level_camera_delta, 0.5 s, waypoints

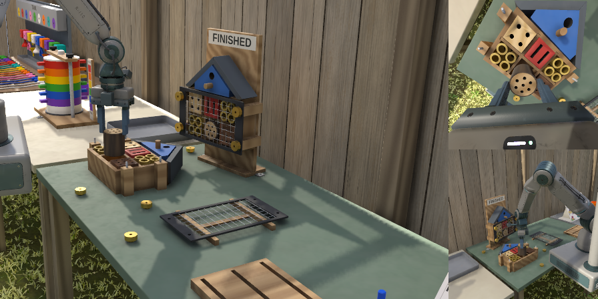R -301 446 1576, 0 100 0, 97 0 -23, 59. Base. Camera 597, 1 30 95, 100 -3 0

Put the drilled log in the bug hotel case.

R500509500500500500490 B500500500
